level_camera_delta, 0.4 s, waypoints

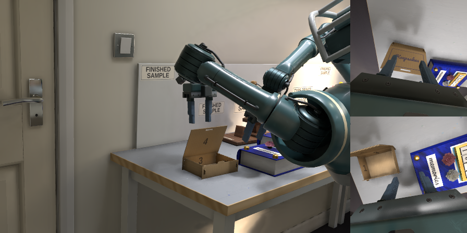R 268 285 1211, -20 94 28, 81 -1 59, 55. L 95 241 1252, 6 99 -9, 81 0 58, 60. Base. Camera 404, 1 19 98, 100 -5 0

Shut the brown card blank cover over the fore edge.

R554467509499500498505 L518484474510500507500 B499500500
